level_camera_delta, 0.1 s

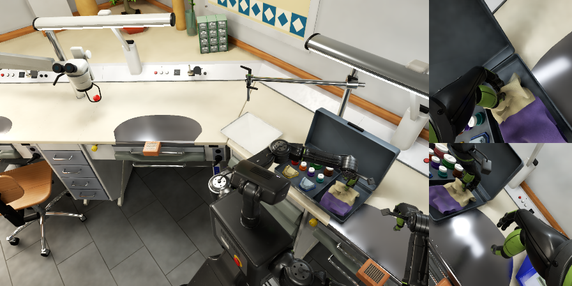R 655 1068 570, 3 100 7, 44 -7 89, 46, tips 15 16 125, 24 77 125, 7 77 126, -10 40 67, -21 39 59. L 572 1185 815, -15 98 -13, -75 -20 -63, 1, tips 15 -41 123, 23 -58 125, 6 -56 124, -10 -43 56, -22 -42 51. Base. Camera 1235, -4 71 70, 100 6 0

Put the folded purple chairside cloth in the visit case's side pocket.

R500500500500500500501t500500500i500500500m500500500r500500500l500500500 L505507505505500494499t502485494i499508497m500508496r500501500l500500500 B500500500
